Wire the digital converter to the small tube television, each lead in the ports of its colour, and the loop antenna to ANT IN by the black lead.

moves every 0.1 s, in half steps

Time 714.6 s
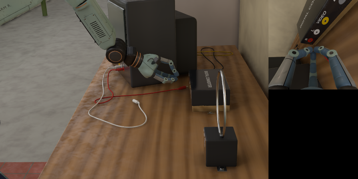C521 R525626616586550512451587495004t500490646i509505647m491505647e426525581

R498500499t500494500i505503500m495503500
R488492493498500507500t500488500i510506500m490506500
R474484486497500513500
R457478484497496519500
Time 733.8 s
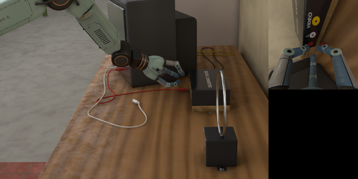C521 R527625614583550526444578529025t500479646i517510646m482510646e430531558

R471504488470478497500
R471508488470478497500
R466512487469480497500
R466514487468480495500
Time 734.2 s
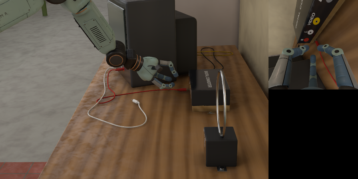C521 R520627611580553527444583502028t500478647i519511646m481511646e429526556

R469514489472482496500
R475512491479486497500
R485508495487492497500
R493504497494496499500
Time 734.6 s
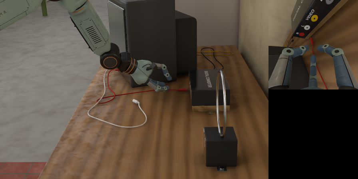C521 R515630609579555527448583483028t500478647i519511646m481511646e428525556

hold
R500500500
hold
R512502507500504500500
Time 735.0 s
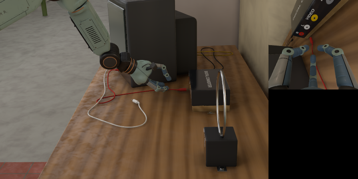C521 R515630609579556527447583482028t500478647i519511646m481511646e428525556

R535506516500512500500
R553508524500518500500
R562510528500520500500
R553512524500516500500
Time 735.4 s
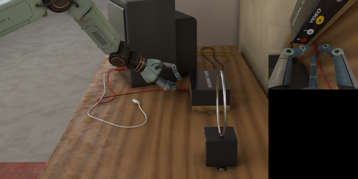C521 R526632614581556517445583489028t500478647i519511646m481511646e429534561

R533518517500510500500
R516522508500506500500
R507524503
R502520500
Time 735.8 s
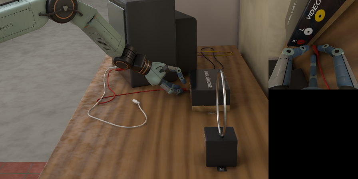C521 R530636616582556513445583491027t500478647i519511646m481510646e430543563

R500510500
Rm500501501
Ri501502501
Rm500503501
R500506500i501503501
R502510500
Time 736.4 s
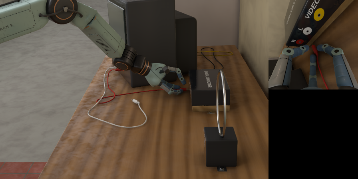C521 R529637616582556514445583491027t500478647i519509646m481509646e430544563

R502512500t500512500i490496501m510497501
R500512500t500503499i497500499m503500499
Rt500507497i491498497m509498497
Rt500510495i488496494m512496494
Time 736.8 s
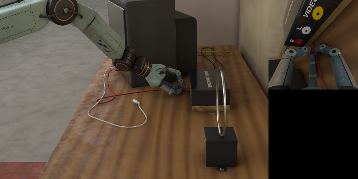C521 R530638616582556514445583491014t500484646i514505645m487505645e431544563

Rt500510497
hold
hold
hold
R500500500
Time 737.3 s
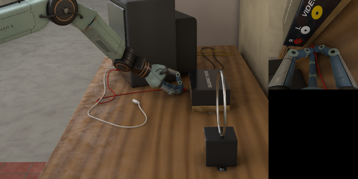C521 R529638616582556514445583491005t500492644i511503644m489503644e431545563

R500494500
R494486501
R488478501m510498496
R484474502
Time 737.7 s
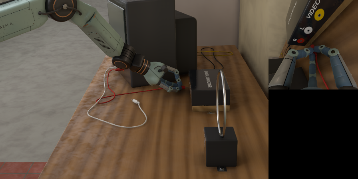C521 R528635616582556514445583491005t500493644i512503644m489503645e430542563

R486470501
R488468501i490498496
R494468499
R496478499
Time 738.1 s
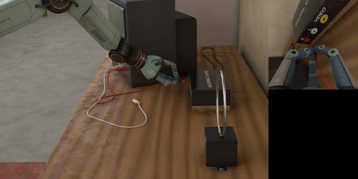C521 R526628616582556514445583491005t500493643i512503645m489503645e428535563

hold
R500498500
hold
hold
R500498500508504498500
